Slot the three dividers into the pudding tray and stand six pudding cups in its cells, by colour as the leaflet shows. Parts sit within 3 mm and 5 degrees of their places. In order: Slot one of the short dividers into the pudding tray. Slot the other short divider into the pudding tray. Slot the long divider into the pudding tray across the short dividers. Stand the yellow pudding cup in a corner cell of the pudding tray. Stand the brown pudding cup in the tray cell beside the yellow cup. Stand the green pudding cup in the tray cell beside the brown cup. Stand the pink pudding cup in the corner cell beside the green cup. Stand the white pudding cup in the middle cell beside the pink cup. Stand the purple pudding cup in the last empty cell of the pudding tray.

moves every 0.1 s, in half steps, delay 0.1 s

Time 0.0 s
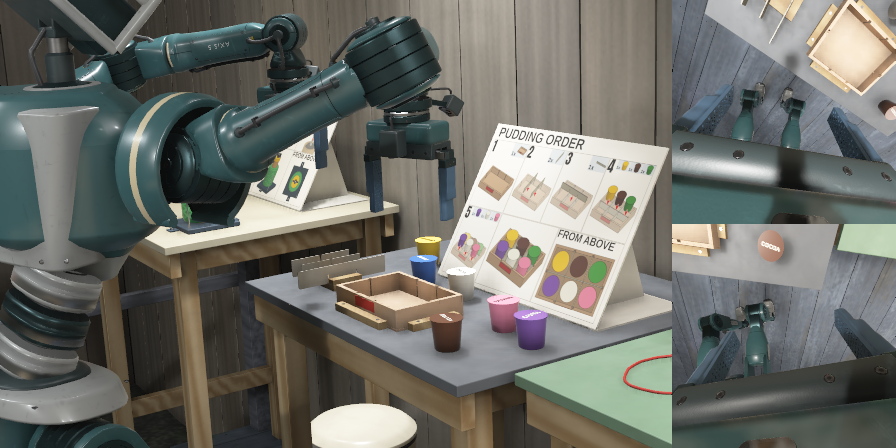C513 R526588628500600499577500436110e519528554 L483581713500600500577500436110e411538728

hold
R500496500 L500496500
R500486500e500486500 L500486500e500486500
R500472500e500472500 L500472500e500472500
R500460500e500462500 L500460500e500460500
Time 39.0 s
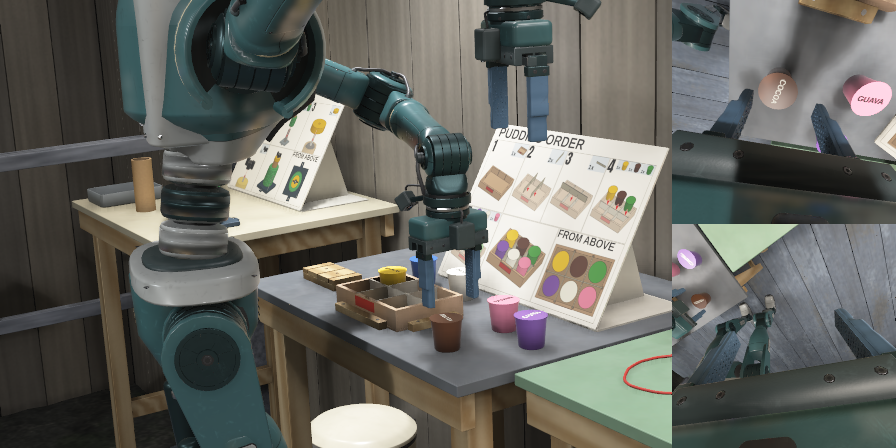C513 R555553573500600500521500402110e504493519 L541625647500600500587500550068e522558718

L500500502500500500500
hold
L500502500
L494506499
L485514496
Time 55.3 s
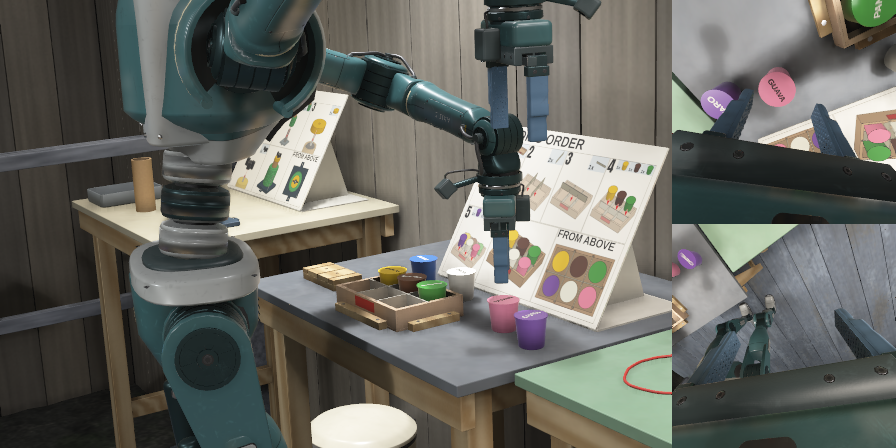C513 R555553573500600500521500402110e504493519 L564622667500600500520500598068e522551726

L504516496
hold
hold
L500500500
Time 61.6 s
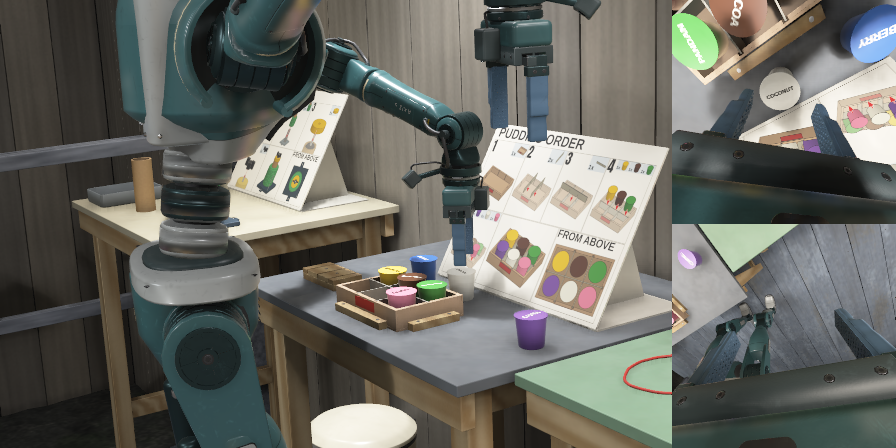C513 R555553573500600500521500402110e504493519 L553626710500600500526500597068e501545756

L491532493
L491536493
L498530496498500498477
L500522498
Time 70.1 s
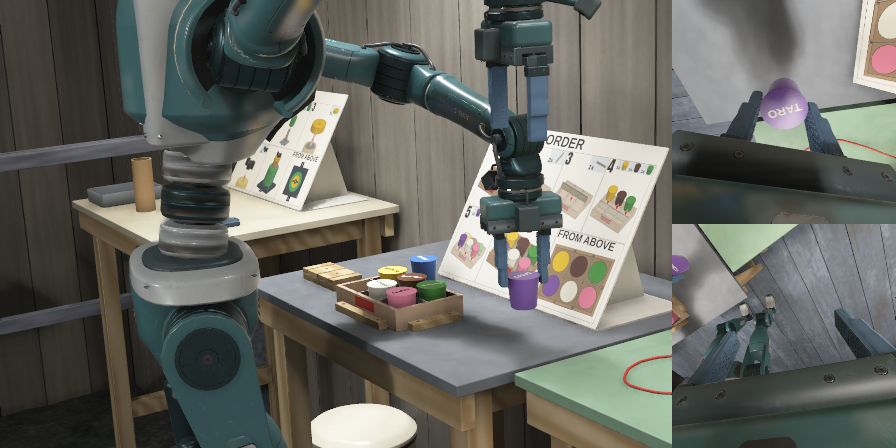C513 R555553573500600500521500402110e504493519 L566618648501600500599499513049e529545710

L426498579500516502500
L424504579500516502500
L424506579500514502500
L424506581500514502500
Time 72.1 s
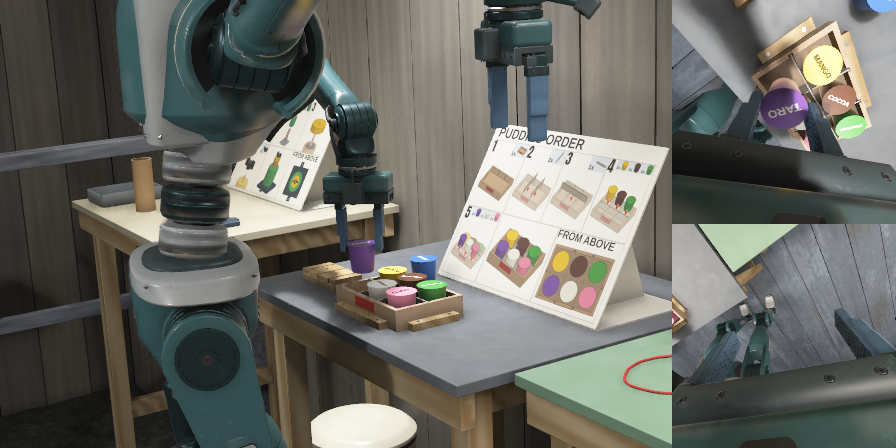C513 R555553573500600500521500402110e504493519 L510620706500600500597500475049e482536769

L502556500
L500546500
L498532500
L498514498
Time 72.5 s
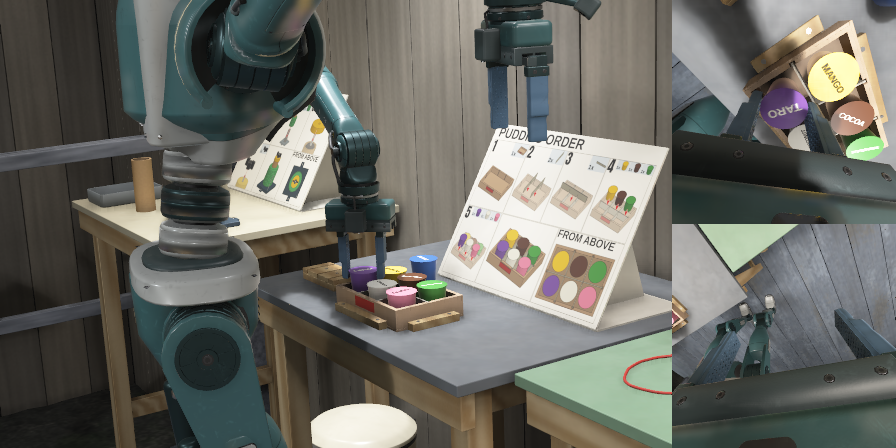C513 R555553573500600500521500402110e504493519 L510631706500600501597500475049e485541767

hold
L500502500
L500502500
L500502500500500500513
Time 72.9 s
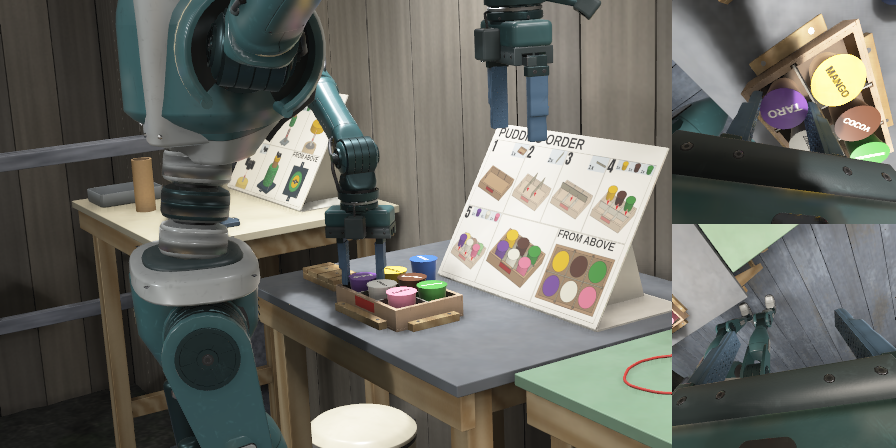C513 R555553573500600500521500402110e504493519 L510633706500600501597500474049e486542767

hold
L500500500
L500498500
L500494500
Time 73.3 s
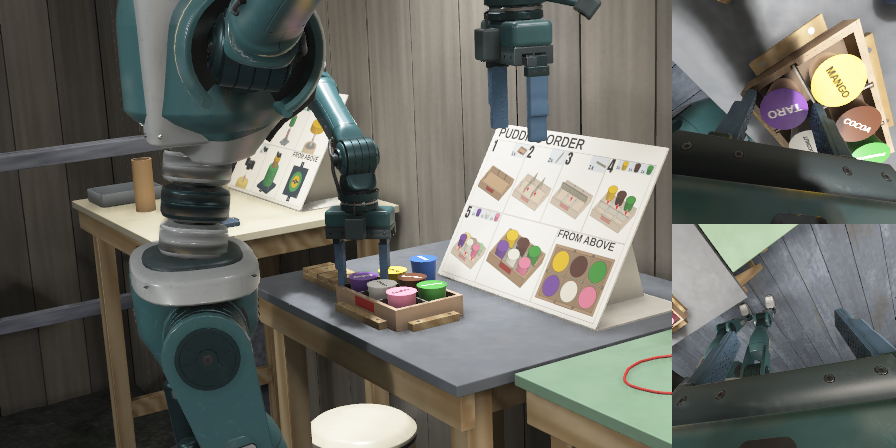C513 R555553573500600500521500402110e504493519 L510633706500600501597500474062e486542766

L500480500
L502462500
L504442500
L508426497
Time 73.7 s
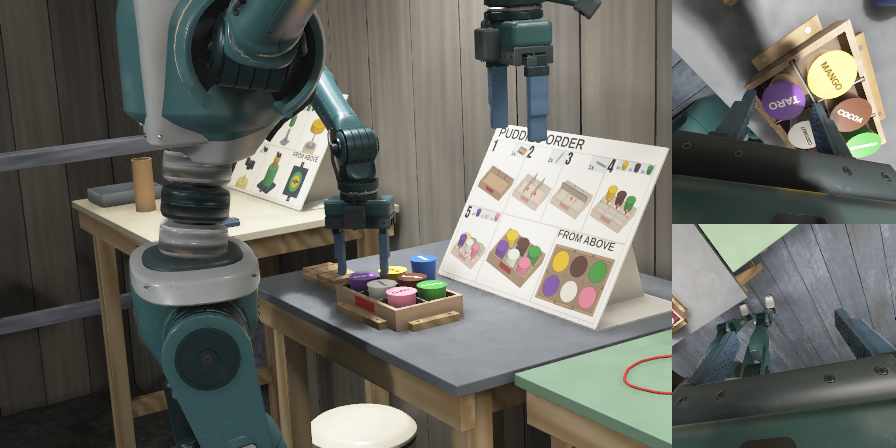C513 R555553573500600500521500402110e504493519 L510627706500600501597500474062e485540767

L521416492
L535418486e522460496
L542426481
L540436481
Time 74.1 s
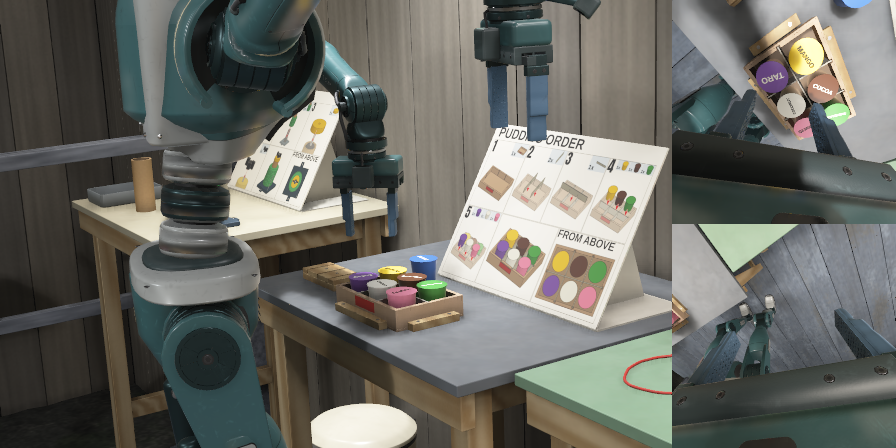C513 R555553573500600500521500402110e504493519 L515610704500600500597500474062e485532768

L531452487
L521470492
L511486495
hold
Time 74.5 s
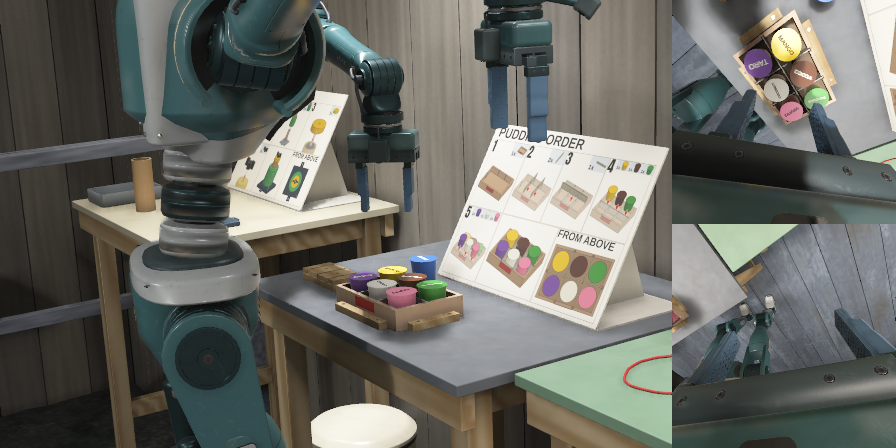C513 R555553573500600500521500402110e504493519 L521600701500600500597500474062e490528767

hold
hold
hold
hold
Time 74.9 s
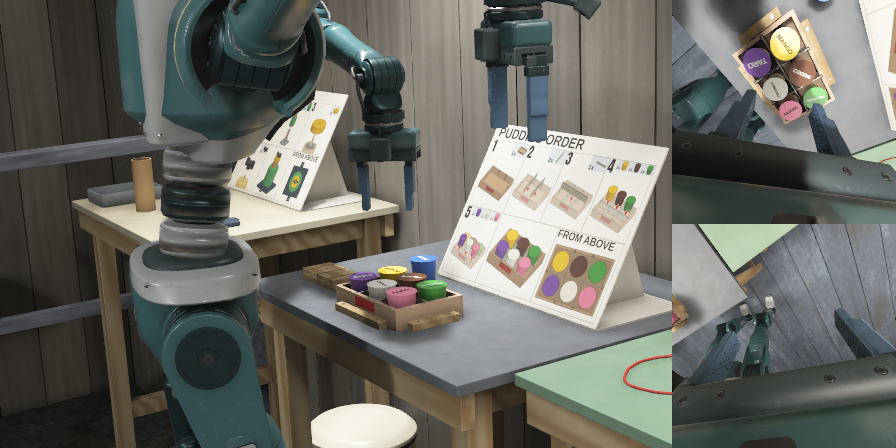C513 R555553573500600500521500402110e504493519 L522600701500600500597500474062e491527766

hold
hold
hold
hold
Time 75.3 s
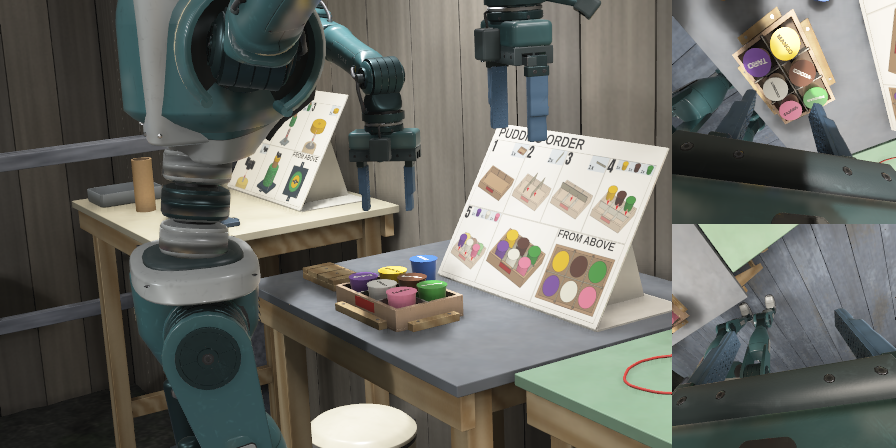C513 R555553573500600500521500402110e504493519 L522600701500600500597500474062e491527766

done
